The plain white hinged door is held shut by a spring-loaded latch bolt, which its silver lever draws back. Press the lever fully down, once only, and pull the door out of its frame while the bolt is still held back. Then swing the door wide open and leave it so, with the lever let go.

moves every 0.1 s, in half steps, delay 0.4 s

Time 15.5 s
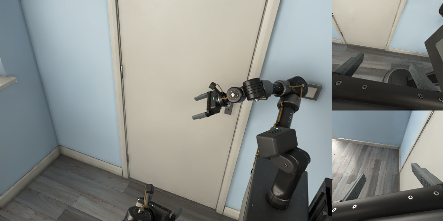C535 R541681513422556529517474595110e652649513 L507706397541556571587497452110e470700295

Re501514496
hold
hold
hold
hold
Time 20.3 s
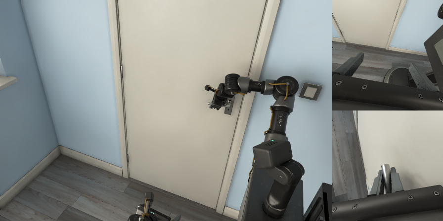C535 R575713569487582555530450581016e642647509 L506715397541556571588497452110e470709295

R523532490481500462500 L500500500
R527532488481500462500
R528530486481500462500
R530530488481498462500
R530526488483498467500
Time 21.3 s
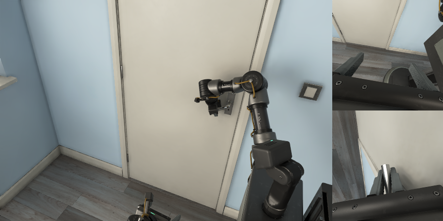C535 R583724565537586536504460592016e605640508 L506715397541556571588497452110e470709295

R463518398490518497500
R456518397491518498500e459502488
R459512420497514508500e484500495
R465506447504508518500
R473498476509502527500
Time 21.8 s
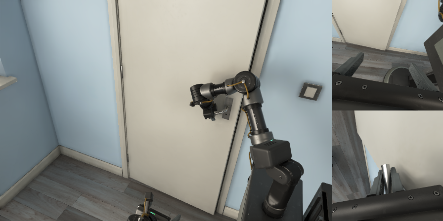C535 R576724552544585530511462592017e595639505 L506715397542556571587497452110e470709295

R472488491515500532500
R472482494519500535500
R471480492519500535500
R471478492520500533500
R472476494521498534500
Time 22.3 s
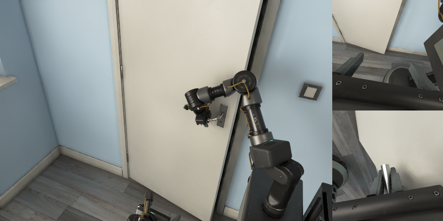C535 R565724539536588531526458587016e592637502 L507715397542557571587497451110e470709295

R475474493520498533500
R476474494520498533500
R477472490521500532500
R479472488520500530500
R480476487518500526500
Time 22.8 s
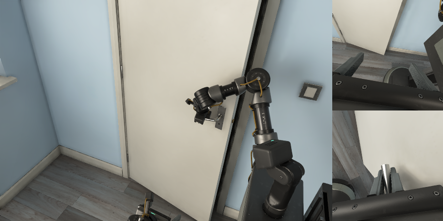C535 R557717538512587548541452577016e604633501 L506715397541556571588497452110e470709295

R483480487514498521500
R489490491507498511500
hold
hold
hold
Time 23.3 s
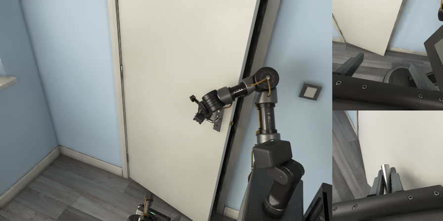C535 R552710536493577563555450567016e611631499 L506715397541556571588497452110e470709295

hold
R500496497
hold
hold
R500496497502498501536
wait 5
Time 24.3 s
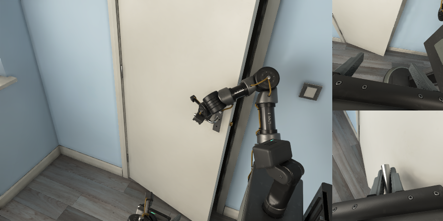C535 R551710536491576564556451566016e611630498 L506715397541557571587497452110e470709295

R505490486499500502500
R515470464498498503500
R533454442495498506500
R552450424489496511500
R568454419482494517500e630508482
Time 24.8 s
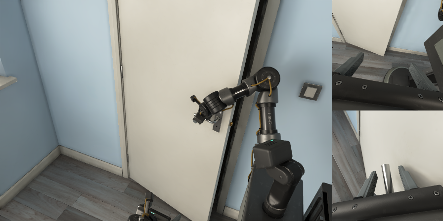C535 R551709536490576565556450567052e611630498 L506715397541557571588497452110e470709295

R578460422481492521500e652526484
R587464431481494521500e660536470
R592464437480494522500e669554464
R597462446482494524500
R600462459482494527500e659604474
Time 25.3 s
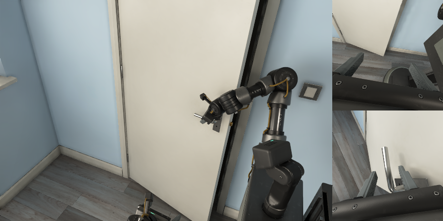C535 R560700521482579559557459571052e629627492 L506715397542556571587497452110e470709295

R602464476484494528500e651610452
R602462493485494529500e640610427
R598458510490494530500e618612430
R594458535494494534500e592612440
R578464566500494533500e564598463
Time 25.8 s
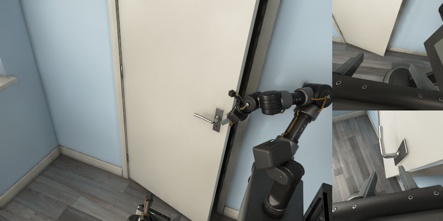C535 R582691507463581546559482579052e668643486 L506715397542556571587497452110e470709295

R556472594508494532500e536586495
R527480612515494529500
R495492618523494526500
R465504614528494522500
R437514601534494519500
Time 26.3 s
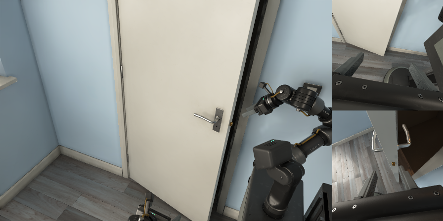C535 R605681512440571537555504583052e695670472 L507715397541556571587497452110e470709295

R422518571533492516500
R422514528530494510500
R440508499522496507500
R467502490
hold
